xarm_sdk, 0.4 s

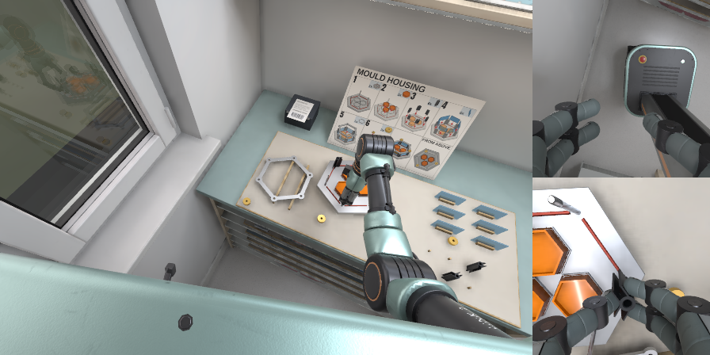R 526 -193 93, -5 1 -100, -93 37 5, 2, tips 0 -9 145, 12 10 146, -12 11 146. L 132 241 106, 0 0 -100, 0 -100 0, 38, tips 0 28 146, 12 -27 147, -12 -27 147. Base. Camera 119 11 826, 51 8 -86, 15 -99 0
right.set_servo_cartesian([526.0, -193.1, 93.5, 177.2, -0.7, -111.6])
right.set_gripper_position(12)
right.move_thumb(0.0, -8.6, 145.1)
right.move_index(11.5, 10.2, 146.4)
right.move_middle(-11.5, 10.5, 146.0)
left.set_servo_cartesian([131.5, 240.7, 106.4, -179.9, 0.0, 0.0])
left.set_gripper_position(258)
left.move_thumb(0.0, 28.4, 145.7)
left.move_index(11.5, -27.0, 146.6)
left.move_middle(-11.5, -27.0, 146.6)
base.move(0.0, 0.0, 0.0)

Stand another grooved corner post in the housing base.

right.set_servo_cartesian([525.7, -193.1, 82.0, 177.2, -0.7, -111.6])
right.set_gripper_position(0)
right.move_thumb(0.0, 4.9, 138.5)
right.move_index(11.5, -1.6, 141.7)
right.move_middle(-11.5, -0.1, 141.3)
left.move_thumb(0.0, 28.2, 145.6)
left.move_index(11.5, -26.8, 147.0)
left.move_middle(-11.5, -26.8, 147.0)
base.move(-0.1, 0.1, 0.0)
